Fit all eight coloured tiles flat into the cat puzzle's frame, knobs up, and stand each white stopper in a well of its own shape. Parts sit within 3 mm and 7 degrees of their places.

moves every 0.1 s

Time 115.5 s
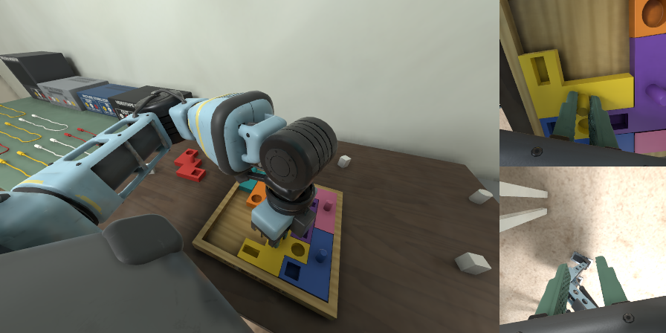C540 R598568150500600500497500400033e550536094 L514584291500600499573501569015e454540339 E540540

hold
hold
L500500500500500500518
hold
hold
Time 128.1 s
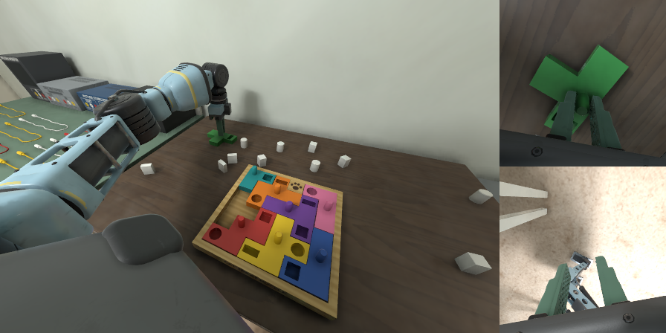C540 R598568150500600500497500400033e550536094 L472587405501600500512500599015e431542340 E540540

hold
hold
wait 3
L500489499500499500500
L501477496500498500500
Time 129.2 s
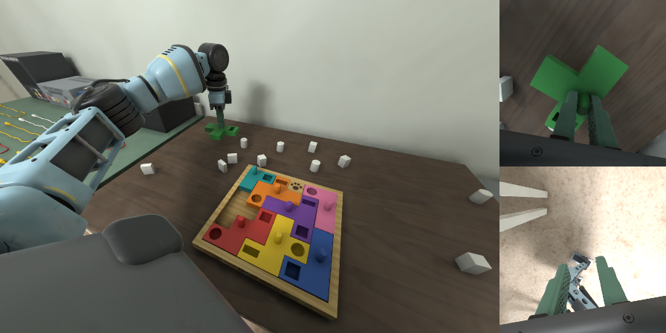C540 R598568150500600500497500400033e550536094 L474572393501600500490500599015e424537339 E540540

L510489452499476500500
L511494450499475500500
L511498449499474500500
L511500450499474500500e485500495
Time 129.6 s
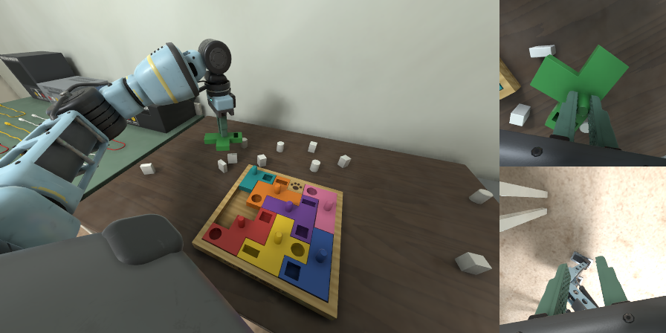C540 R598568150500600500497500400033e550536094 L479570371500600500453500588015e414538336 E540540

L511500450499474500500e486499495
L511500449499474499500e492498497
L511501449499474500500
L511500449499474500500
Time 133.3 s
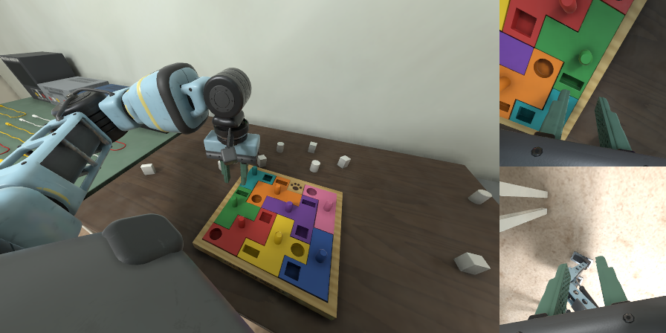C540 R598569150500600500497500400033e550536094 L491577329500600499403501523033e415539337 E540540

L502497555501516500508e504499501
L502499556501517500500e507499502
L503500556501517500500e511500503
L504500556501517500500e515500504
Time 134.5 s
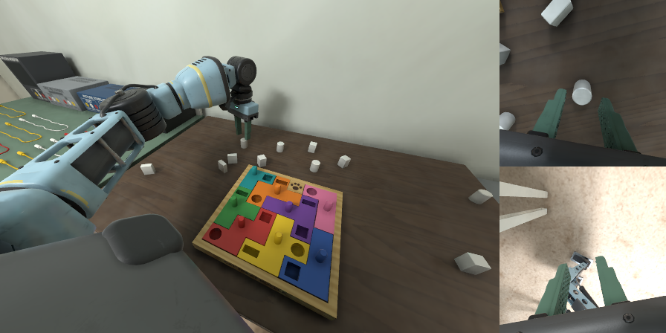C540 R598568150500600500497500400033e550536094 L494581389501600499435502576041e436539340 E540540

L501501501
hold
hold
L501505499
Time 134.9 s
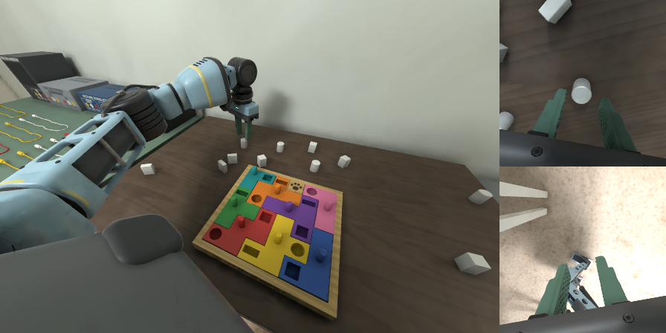C540 R598568150500600500497500400033e550536094 L495581390501600500435501576041e436539340 E540540

L501511499
L501513499
L501513499
L500510500
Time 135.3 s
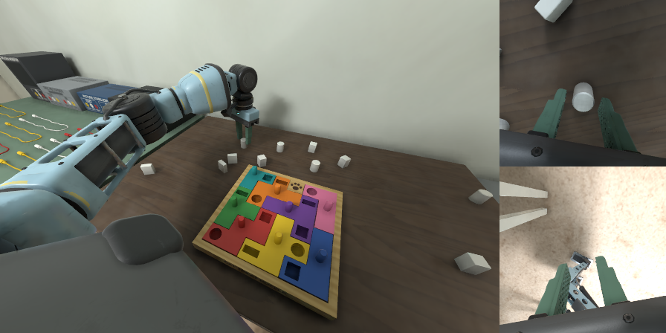C540 R598568150500600500497500400033e550536094 L495585389501600500435501576041e435542340 E540540

L500507500
L500503500
L500501500
hold
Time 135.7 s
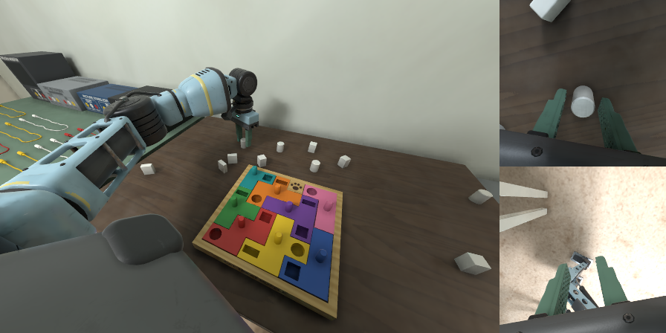C540 R598568150500600500497500400033e550536094 L495588389501600500435501576041e435543341 E540540

L500500500500500500460
hold
hold
hold
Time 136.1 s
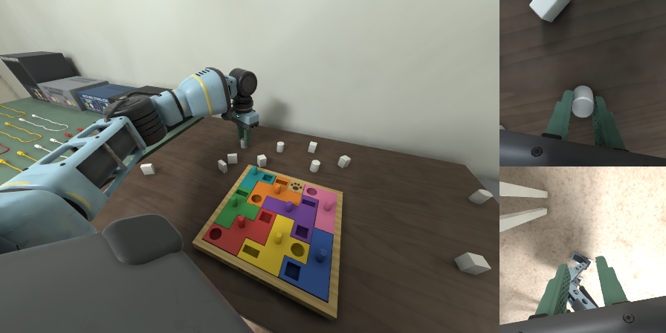C540 R598568150500600500497500400033e550536094 L495588389501600500435501576024e435543341 E540540

hold
hold
L500489499
L501477496
L503471487e494486498
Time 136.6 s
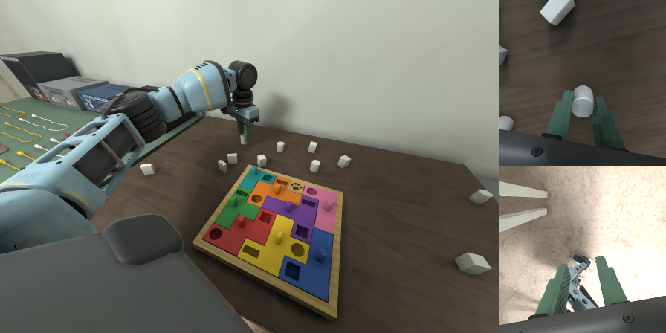C540 R598568150500600500497500400033e550536094 L495582388501600500435501576024e435541340 E540540

L504472476
L505476465
L506483456
L507490452
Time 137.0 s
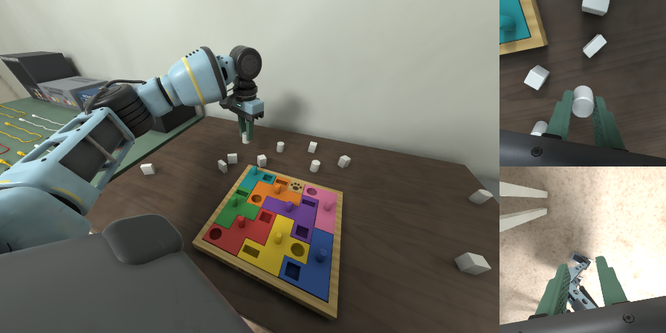C540 R598568150500600500497500400033e550536094 L497573374501600500435500576024e430537340 E540540

L507494450
L507498449e489498498
L506500449
L507501449
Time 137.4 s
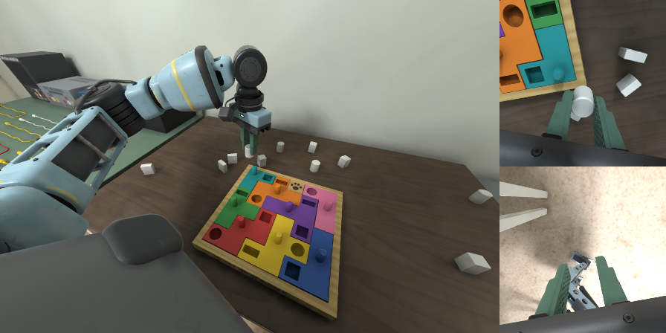C540 R598568150500600500497500400033e550536094 L500571349501600500435500576024e425536339 E540540

L507502449
L507504449
L507506450
L507509457e510498501
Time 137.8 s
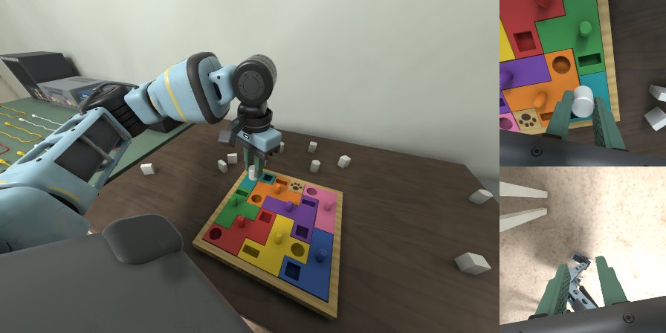C540 R598568150500600500497500400033e550536094 L502573330501600500435500576024e427537340 E540540

L506512465
L504514477
L502516489
L500509497
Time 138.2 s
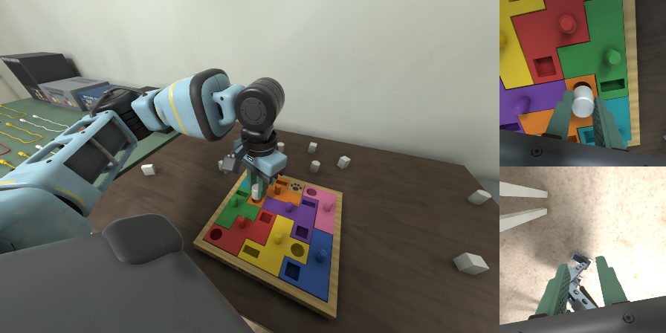C540 R598569150500600500497500400033e550536094 L504580319500600499435501576024e430539340 E540540

L500503499
hold
hold
L500502500
L501504500
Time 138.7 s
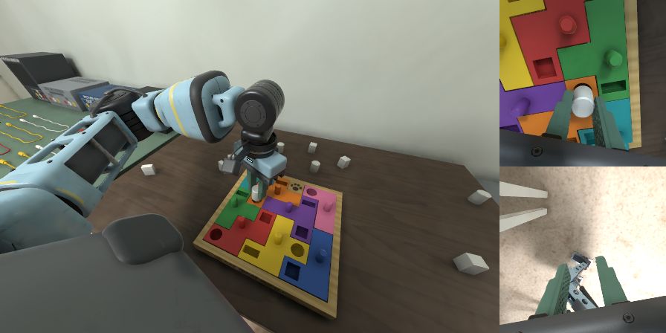C540 R598569150500600500497500400033e550536094 L504581319500600499435501576024e430540340 E540540

L501506500
L500507500
L500508500
L500509500
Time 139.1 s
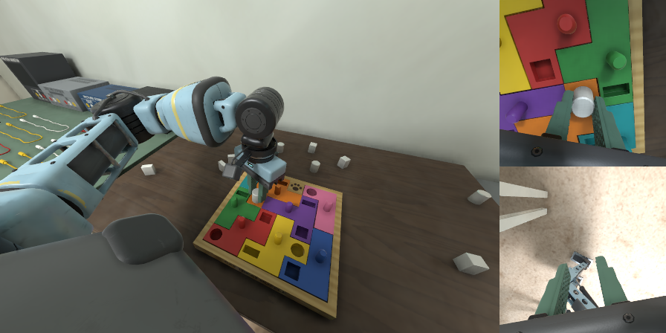C540 R598569150500600500497500400033e550536094 L504584319500600499435501576024e430541340 E540540

L500506500
hold
hold
L500501500500500500513
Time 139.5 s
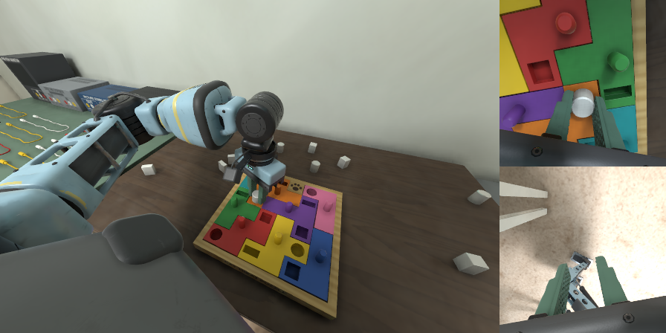C540 R598569150500600500497500400033e550536094 L504585319500600499435501576024e430542340 E540540

hold
hold
hold
L500494500
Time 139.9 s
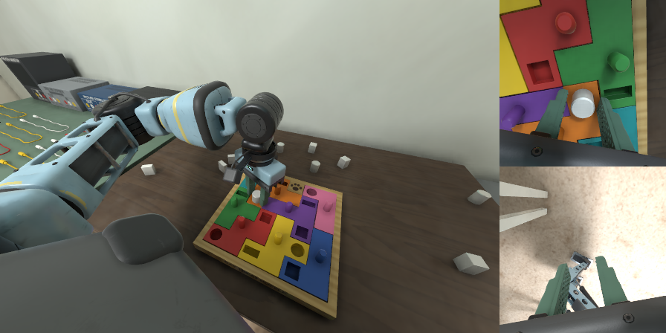C540 R598569150500600500497500400033e550536094 L504585319500600499435501576037e430542340 E540540

L500483500
L501476504500501500500
L502476511500503500500
L502480521500506500500
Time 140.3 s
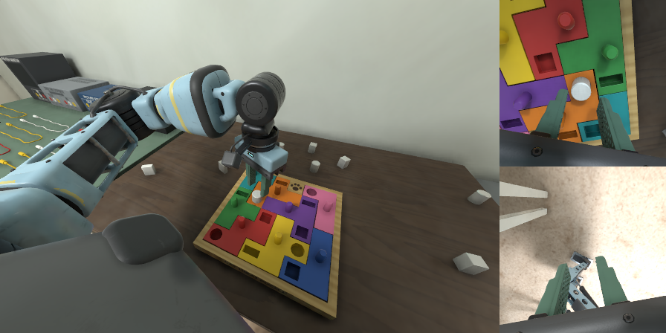C540 R598569150500600500497500400033e550536094 L505577321500600499436501577037e431538340 E540540

L504486534500508500500
L505493543500510500500
L506498547501512500500e502497500
L507501549501513500500
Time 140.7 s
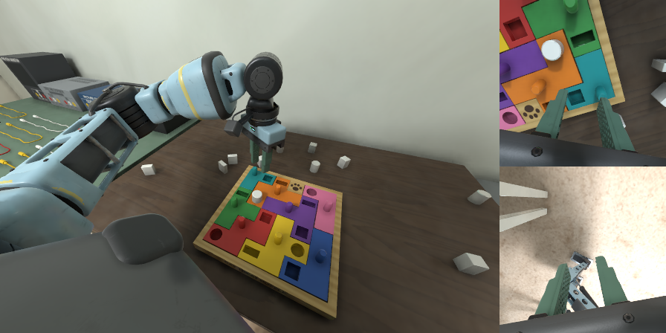C540 R598569150500600500497500400033e550536094 L507573336501600499446501584037e431537340 E540540

L507504550501513500500
L507510545501511500500
L505515538501509500500
L504518526501507500500
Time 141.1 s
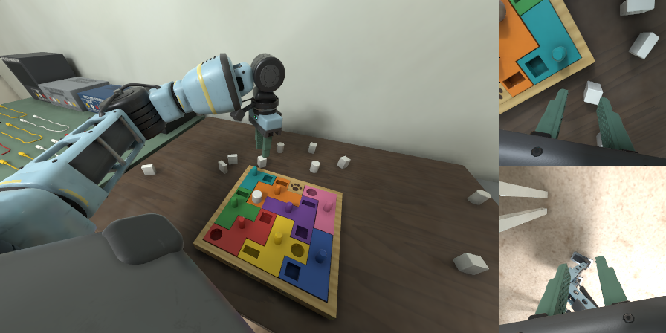C540 R598569150500600500497500400033e550536094 L510576358501600499464501593037e436539340 E540540

L503519514
L501514506501501500500
L500507502
hold
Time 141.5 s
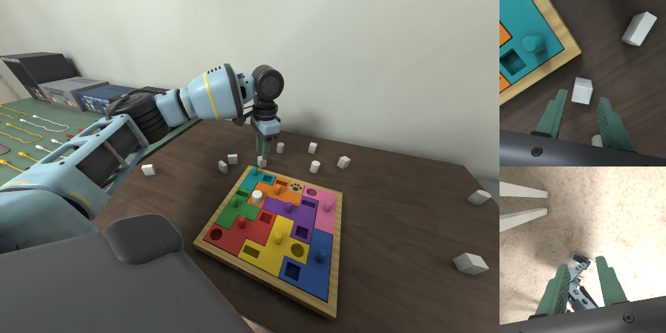C540 R598569150500600500497500400033e550536094 L511582362501600500467501594037e437542341 E540540

hold
hold
L500505499
L500510499
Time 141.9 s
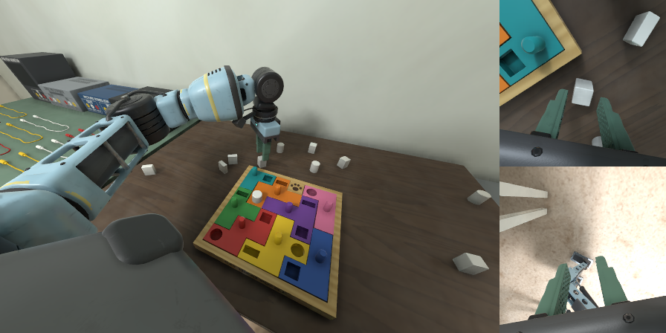C540 R598569150500600500497500400033e550536094 L511583362501600500467500594037e437542341 E540540

L500513499
L500512499
L500510499
L500507500
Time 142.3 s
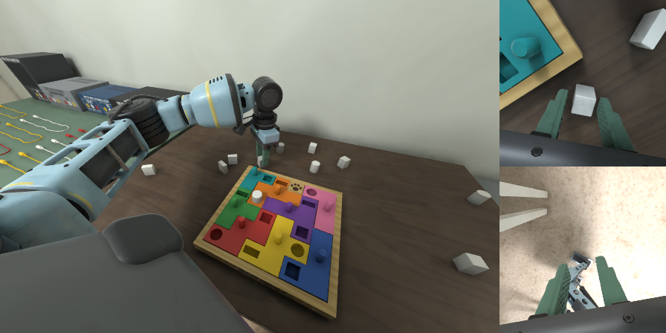C540 R598569150500600500497500400033e550536094 L511588361501600500467500594037e436544341 E540540

hold
hold
L500500500500500500463
hold
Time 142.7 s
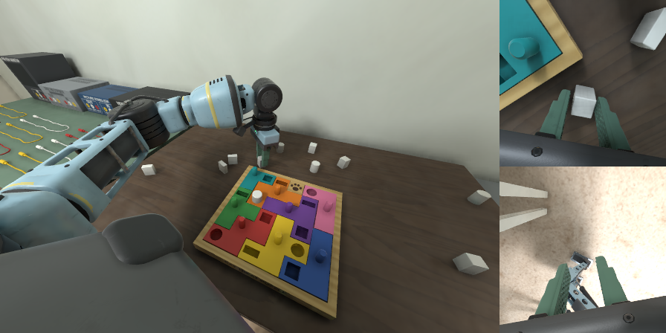C540 R598569150500600500497500400033e550536094 L511589361501600500467500594025e436545341 E540540

hold
hold
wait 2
L500489499
L501478497500501500500
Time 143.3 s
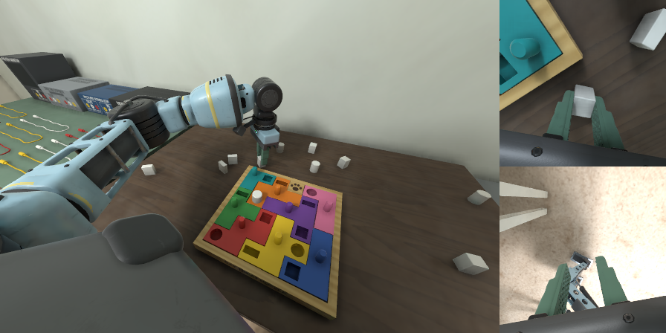C540 R598569150500600500497500400033e550536094 L511587361501600500467500594023e436544341 E540540

L504472488500504500500
L506472478499508500500
L510476467500512500500e507489500
L512482458500514500500e509491500
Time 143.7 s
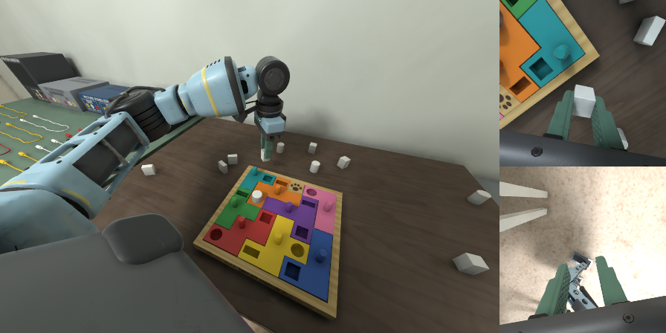C540 R598569150500600500497500400033e550536094 L513576354501600500475501597023e438539341 E540540

L513489454500516500500e510494500
L513494453500517500500e514495499
L513498452499516500500e515496499
L514500452499516500500e517488498
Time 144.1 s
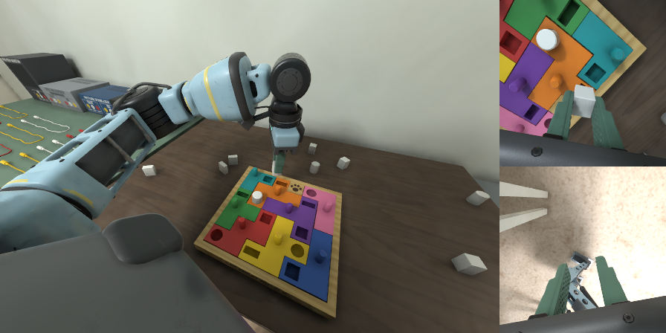C540 R599570150500600501497500400033e550536094 L519573331501600500502500600023e444538340 E540540

L513502452499517500500e519491498
L514500452500517500500e524494497
L513503452500517500500e527497496
L513504455499516500500
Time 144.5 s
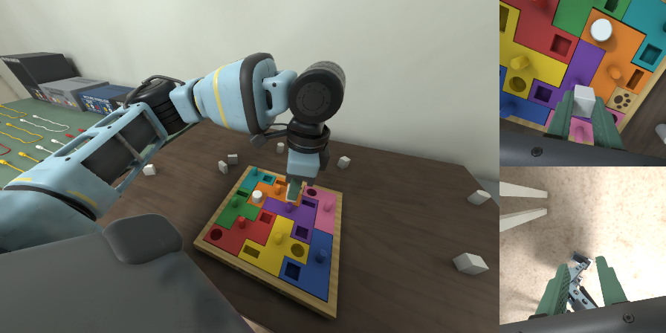C540 R598569150500600500497500400033e550536094 L524573310501600500528499596023e454534339 E540540

L511508462499513500500
L509512470500510500500
L505515482500506500500
L502515492499503500500
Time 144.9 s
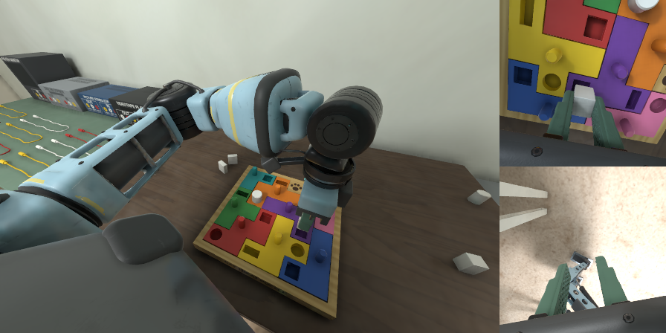C540 R598569150500600500497500400033e550536094 L528578297500600500543500590023e463536337 E540540

L500509498
L500503500
hold
hold
L500503500
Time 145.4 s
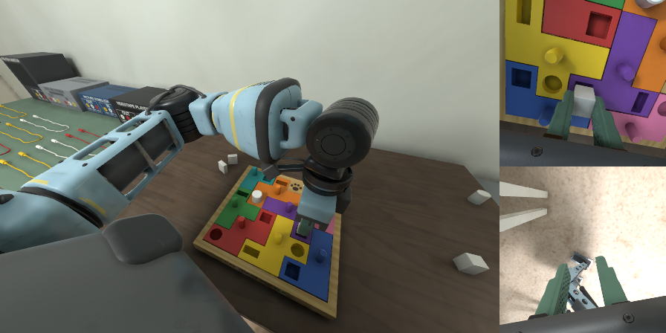C540 R598569150500600500497500400033e550536094 L528580296500600499543501590023e463537337 E540540

L500505500
L500506500
L500507500
L500509500
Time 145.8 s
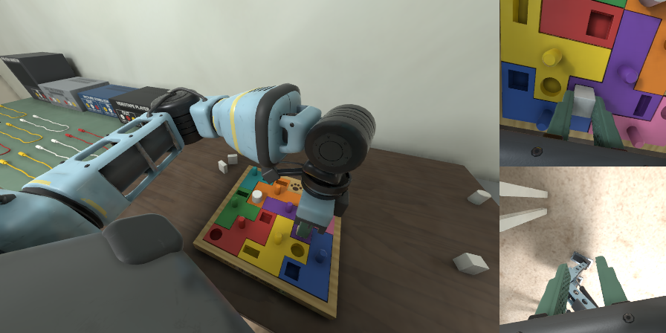C540 R598569150500600500497500400033e550536094 L528583296500600499543501590023e463539337 E540540

L500509500
L500506500
hold
hold
L500502500500500500500
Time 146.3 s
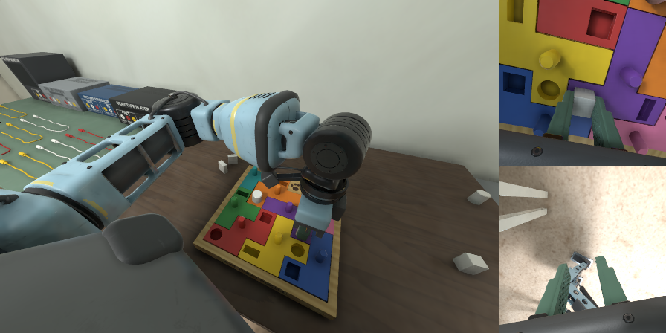C540 R598569150500600500497500400033e550536094 L528585296501600499543500590023e463540338 E540540

L500502500500500500512
hold
hold
hold
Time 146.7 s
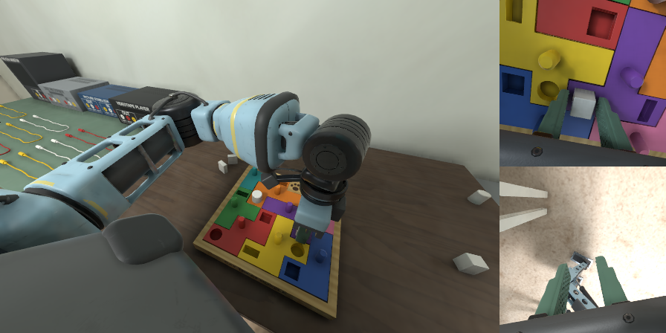C540 R598569150500600500497500400033e550536094 L528585296501600499543500590035e463540337 E540540

L500498501
L500488501
L501478502500499500500
L504477509500496500500
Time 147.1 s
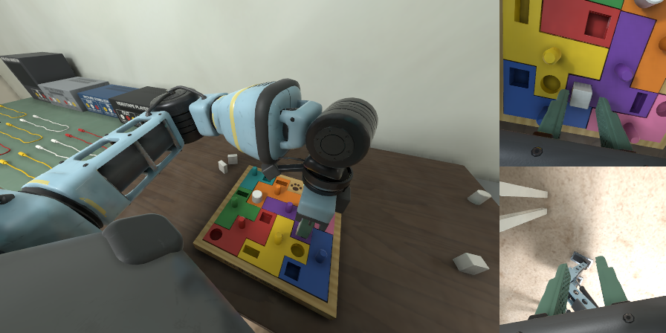C540 R598569150500600500497500400033e550536094 L529579297501600499542500591035e463538337 E540540

L508482520500493500506e499488499
L514488533500488500500e497491500
L518494542500484500500e499496500
L520498547500482500500e503498499
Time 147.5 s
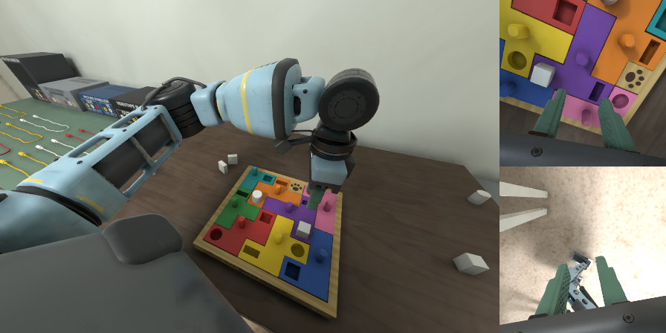C540 R598569150500600500497500400033e550536094 L534575310501600499527501596041e462534337 E540540

L520499549501481500500
L521500549501481500500
L521501549500481500500
L521503550500481500500
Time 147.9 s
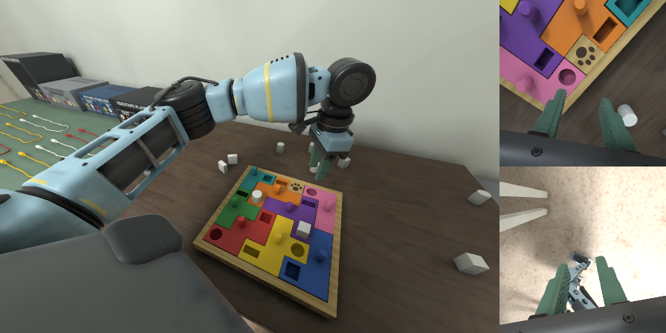C540 R598569150500600500497500400033e550536094 L545574334501600499494501600041e467534336 E540540

L521505549501482500500e523499491
L519508544501483500500e522499489
L516511538501485499500e524501490
L511515527501490499500
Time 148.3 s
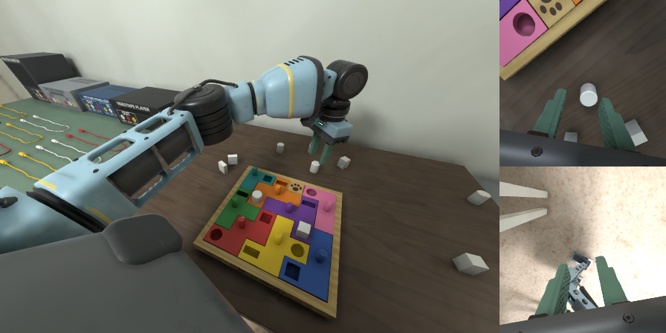C540 R598569150500600500497500400033e550536094 L552578352501600499470502596041e477534331 E540540

L507516515501495500500
L503509506501498500500
hold
L500500500
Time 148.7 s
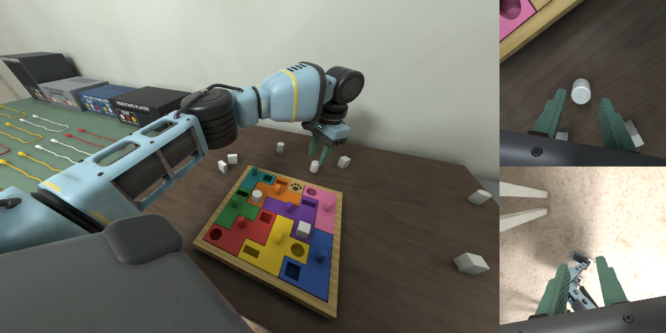C540 R598569150500600500497500400033e550536094 L554581355501600499468501595041e480536330 E540540

hold
L501502500
L501506499
L501511498
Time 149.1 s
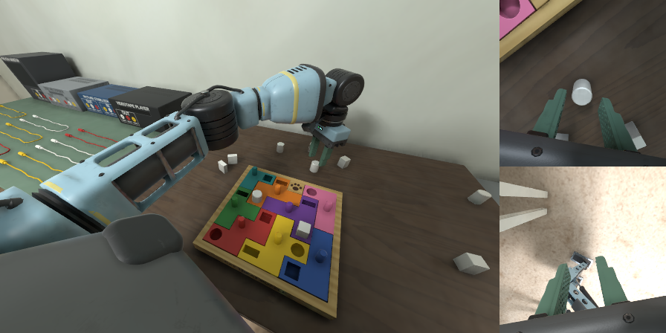C540 R598569150500600500497500400033e550536094 L554582354501600500468501595041e480537330 E540540

L501513499
L500513500
L500511500
L500508500
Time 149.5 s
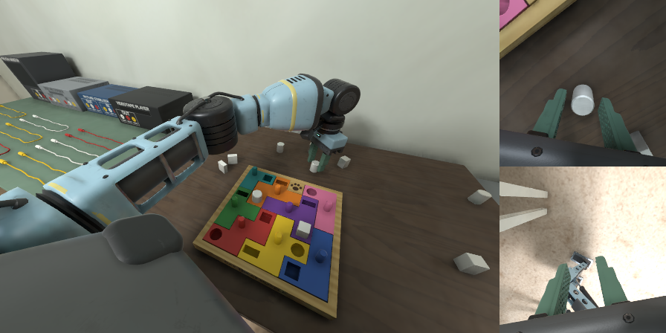C540 R598569150500600500497500400033e550536094 L554588354501600500468501595041e480540330 E540540

L500504500
hold
hold
L500500500500500500460
hold
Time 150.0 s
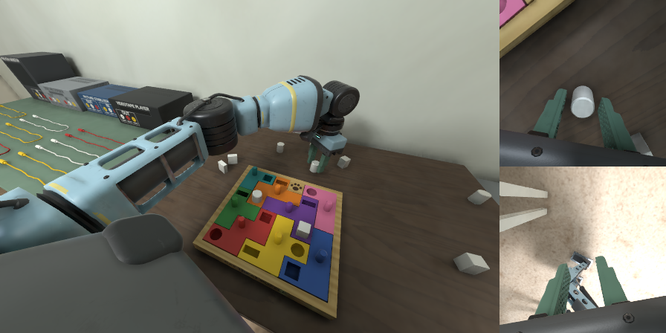C540 R598569150500600500497500400033e550536094 L554589354501600500468501595034e480540330 E540540

hold
hold
hold
hold
L500487498
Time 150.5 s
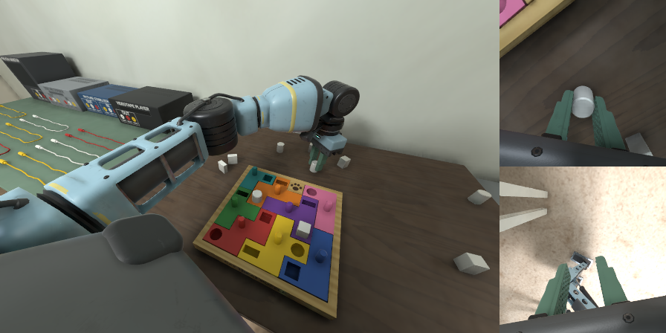C540 R598569150500600500497500400033e550536094 L554589354501600499468501595024e480540330 E540540

L499475496
L495468487500498500500
L490467477500497500500e483482506
L485472466500496500500
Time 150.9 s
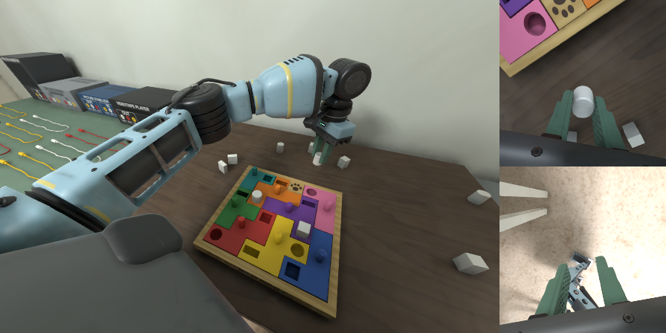C540 R598569150500600501497501400033e550536094 L551575347501600500465500594024e476534332 E540540

L481481458499495500500
L479490453499495500500
L478494451499495500500e481496507
L478498449499494501500
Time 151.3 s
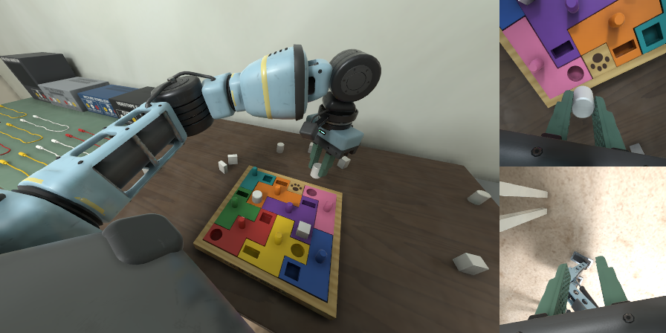C540 R598569150500600500497500400033e550536094 L542571326502600501458500591024e466532336 E540540

L478500449499494501500
L478501450499494500500
L478502450499494500500e495497501
L478504450499495501500e498495500
